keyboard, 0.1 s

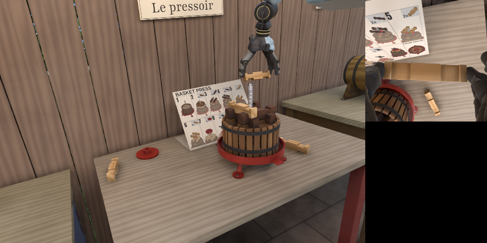R 353 201 1181, -6 97 25, 98 1 21, 127, tips 0 -77 177, 30 94 176, 0 73 179, -30 95 176. Camera 525, -3 34 94, 100 9 0

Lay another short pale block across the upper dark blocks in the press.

> a11 r13 s16 k1 e5 x15
